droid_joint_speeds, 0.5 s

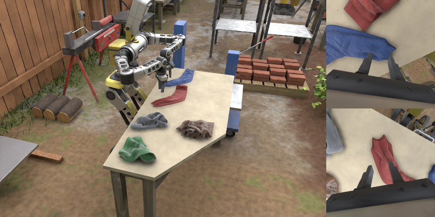R joints 95 61 -90 129 -86 91 29, 340 -214 887, 0 0 -100, -62 78 0, 40. L joints 85 28 -94 131 78 -94 55, 297 78 831, 10 8 -99, -73 -67 -13, 41. Torso joints 319. Base. Camera 831 -1738 1803, -25 79 -56, 95 30 1

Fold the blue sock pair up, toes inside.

[-0.02, 0.07, -0.01, 0.02, -0.03, 0.00, -0.05, 0.63, -0.08, -0.06, -0.07, -0.01, -0.09, 0.05, -0.02, 0.63, 0.000, 0.000, 0.000, 0.000]
